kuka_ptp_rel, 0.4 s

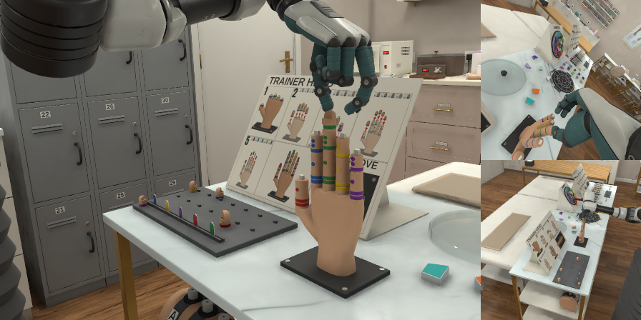R joints 10 53 92 16 -102 89, 374 -616 254, 1 0 -100, -9 -100 -1, 23, tips 15 27 124, 24 66 125, 6 66 125, -10 40 66, -22 39 60. Torso joints 453. Base. Camera -189 -884 331, 76 60 -24, 61 -79 -5

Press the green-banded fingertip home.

PTP_REL {A1 -0.97, A2 0.89, A3 6.49, A4 1.08, A5 -1.94, A6 -3.36}
GRIP(14.3)
SET_thumb({thumb_x 0.8, thumb_y 5.8, thumb_z -2.1})
SET_index({index_x -0.5, index_y -1.4, index_z -0.5})
SET_middle({middle_x 0.0, middle_y -3.6, middle_z -2.1})
SET_ring({ring_x 0.1, ring_y 0.4, ring_z -5.0})
SET_little({little_x -0.1, little_y 0.2, little_z -3.7})
SET_base({forward 0.1, left -0.3, turn_left -0.03})
